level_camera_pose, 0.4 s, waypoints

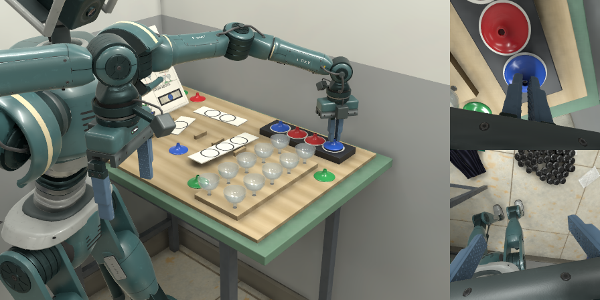R -156 450 708, 0 100 0, -36 0 -93, 110. L 313 737 1439, 0 100 0, 98 0 20, 9. Base. Camera 807, -1 48 88, 100 1 0
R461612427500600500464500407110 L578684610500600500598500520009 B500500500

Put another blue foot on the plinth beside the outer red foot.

R461613427 L578686610501600500598500520029
